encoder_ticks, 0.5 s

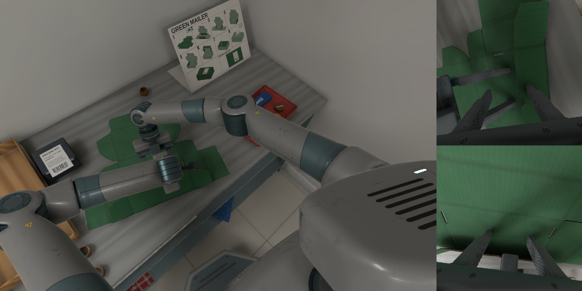R joints 70 -2 -97 44 -76 88 -128, 575 41 19, -49 7 -87, -13 -99 0, 80. L joints 73 23 -106 115 42 -77 4, 551 41 58, 40 -5 -92, -91 13 -40, 79. Torso joints 796. Base. Camera 127 155 961, 41 -34 -85, -54 -84 7
2840,2030,941,2553,1189,3054,592,80,2882,2313,840,3353,2521,1167,2093,79,796,0,0,2048

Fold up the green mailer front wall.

2834,2030,941,2549,1189,3051,582,80,2864,2311,828,3339,2477,1179,2103,80,794,0,0,2048
